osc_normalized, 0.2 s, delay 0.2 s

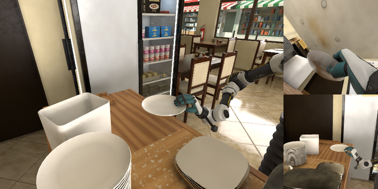R 406 -470 111, 89 -46 0, 8 14 99, 0, tips 15 40 124, 21 56 124, 5 54 125, -12 54 122, -27 61 109. Camera 917 -7 483, -50 -76 -42, -83 55 -1

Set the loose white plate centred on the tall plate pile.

[0.216, 0.057, 0.152, -0.033, -0.030, 0.203, 1.00, 0.000, 0.000, 0.000, 0.000, 0.000, 0.000, 0.000, 0.000, 0.000, 0.000, 0.000, 0.000, 0.000, 0.000, 0.000]
